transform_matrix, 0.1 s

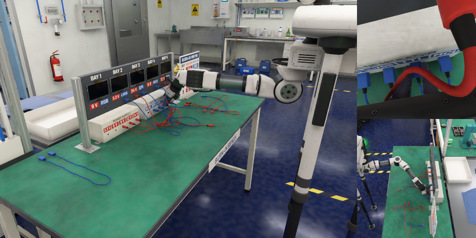R 927 -223 45, 54 -5 -84, -6 -100 2, 19. Base. Camera 165 1074 587, 42 -82 -39, -89 -46 -1
matrix: 0.839 -0.062 0.541 0.927 -0.040 -0.998 -0.052 -0.223 0.543 0.022 -0.839 0.045; gripper: 0.019
base: 0.000 0.000 0.000

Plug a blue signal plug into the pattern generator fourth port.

matrix: 0.842 -0.061 0.537 0.927 -0.039 -0.998 -0.051 -0.223 0.539 0.022 -0.842 0.043; gripper: 0.034
